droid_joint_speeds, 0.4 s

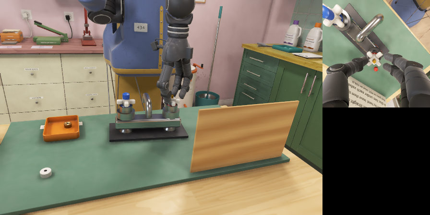R joints 125 22 -121 110 -62 26 44, 707 -43 145, -2 2 -100, -66 75 3, 40, tips 0 -33 176, 15 30 178, -15 30 177. Torso joints 620. Base. Camera 1365 -271 410, -88 26 -41, 25 97 6

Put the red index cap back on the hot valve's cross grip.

[0.07, -0.06, 0.04, -0.13, -0.06, 0.14, -0.06, 0.82, 0.000, 0.017, 0.002, 0.000, -0.016, 0.001, 0.000, -0.016, 0.002, 0.000, 0.000, 0.000, 0.000]
